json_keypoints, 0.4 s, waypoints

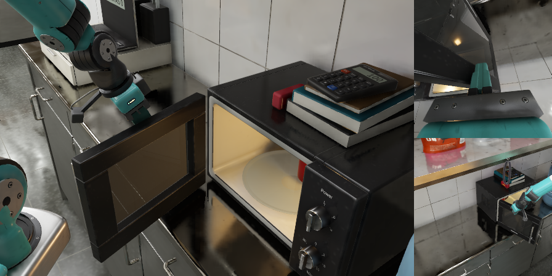R 567 -228 258, 29 -33 -90, 75 66 0, 0. Camera -123 -497 682, 83 16 -54, 19 -98 0
{"arm": {"points": [532.3, -189.0, 365.8, 559.4, -234.6, 257.7, 574.4, -221.4, 257.7]}}

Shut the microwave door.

{"arm": {"points": [498.2, -241.0, 361.9, 515.9, -294.7, 255.6, 533.5, -285.1, 255.5]}}
